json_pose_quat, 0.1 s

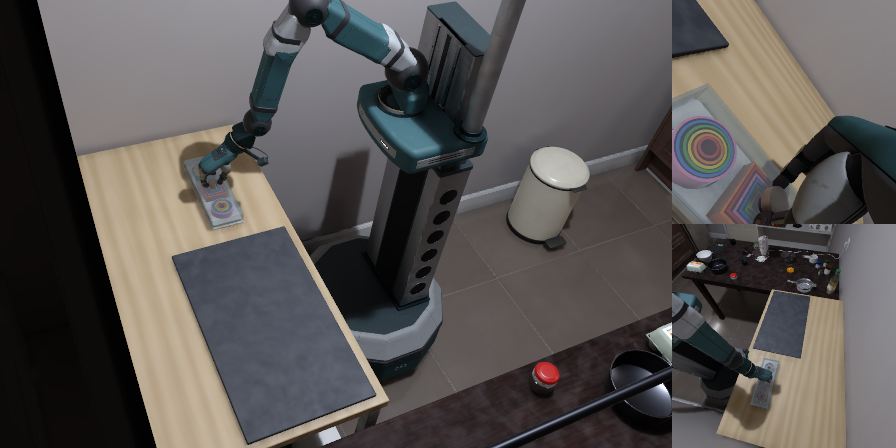R 561 -98 858, 3 -17 -98, 100 2 3, 15, tips 15 23 125, 15 63 126, 6 44 64. Base. Camera 1026 1269 2287, -37 -57 -73, -89 43 12
{"arm": {"position": [0.561, -0.098, 0.858], "rotation": [0.073, 0.700, 0.709, -0.051], "gripper": 0.015, "thumb": [0.015, 0.023, 0.125], "index": [0.015, 0.063, 0.126], "middle": [0.006, 0.044, 0.064]}, "base": [0.000, 0.000, 0.000]}

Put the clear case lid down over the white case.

{"arm": {"position": [0.556, -0.098, 0.894], "rotation": [0.069, 0.703, 0.706, -0.049], "gripper": 0.031, "thumb": [0.015, 0.014, 0.125], "index": [0.015, 0.078, 0.125], "middle": [0.006, 0.043, 0.069]}}
